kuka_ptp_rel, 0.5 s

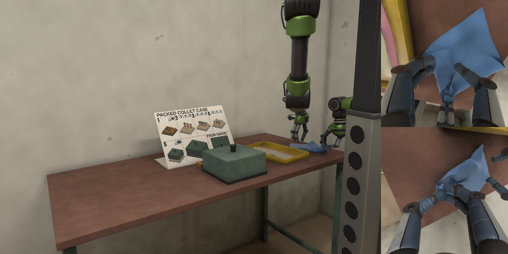R joints -18 -20 107 -1 -95 -5, 366 -125 46, 48 20 -85, 79 32 52, 0, tips 0 -6 142, 12 6 144, -12 6 144. L joints -30 13 76 23 -62 136, 499 -51 60, -4 10 -99, 37 -92 -11, 38, tips 0 28 146, 12 -27 147, -12 -27 147. Torso joints 804. Base. Camera -914 837 474, 96 -18 -20, -19 -98 -4

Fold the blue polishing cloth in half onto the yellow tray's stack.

R: PTP_REL {A1 -0.03, A2 -0.04, A3 0.05, A4 0.00, A5 0.01, A6 0.03}
L: PTP_REL {A1 0.29, A2 -2.70, A3 2.22, A4 -0.22, A5 3.58, A6 2.12}
L: GRIP(30.5)
L: SET_thumb({thumb_x 0.0, thumb_y -4.9, thumb_z -0.5})
L: SET_index({index_x 0.0, index_y 4.1, index_z -0.4})
L: SET_middle({middle_x 0.0, middle_y 4.1, middle_z -0.4})
